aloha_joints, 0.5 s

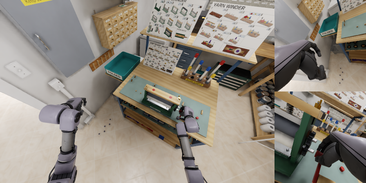R joints 1 11 91 -14 -40 44, 550 -381 99, 37 3 -93, 82 -48 31, 16, tips 15 30 124, 22 61 125, 5 61 125, -12 42 56, -28 40 51. L joints 13 21 126 13 -99 17, 487 357 290, 4 3 -100, -99 -14 -4, 17, tips 16 -24 108, 23 -69 110, 5 -44 74, -11 -40 66, -27 -38 60. Torso joints 649. Base. Head 0 55. Camera 232 0 852, 57 0 -82, 0 -100 0
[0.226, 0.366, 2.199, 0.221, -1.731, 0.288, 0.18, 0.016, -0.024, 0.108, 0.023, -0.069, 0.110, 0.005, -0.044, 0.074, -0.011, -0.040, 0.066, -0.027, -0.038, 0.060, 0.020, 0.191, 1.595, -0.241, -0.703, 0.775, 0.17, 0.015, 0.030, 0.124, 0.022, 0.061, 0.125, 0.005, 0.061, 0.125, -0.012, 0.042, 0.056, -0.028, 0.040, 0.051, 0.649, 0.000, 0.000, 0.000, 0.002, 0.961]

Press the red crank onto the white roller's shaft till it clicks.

[0.226, 0.366, 2.199, 0.222, -1.731, 0.289, 0.18, 0.016, -0.024, 0.108, 0.023, -0.070, 0.110, 0.005, -0.044, 0.074, -0.012, -0.040, 0.065, -0.027, -0.038, 0.060, 0.044, 0.211, 1.609, -0.125, -0.776, 0.721, 0.02, 0.021, 0.071, 0.104, 0.020, 0.042, 0.117, 0.005, 0.039, 0.113, -0.012, 0.042, 0.056, -0.027, 0.040, 0.051, 0.649, 0.000, 0.000, 0.000, 0.002, 0.961]
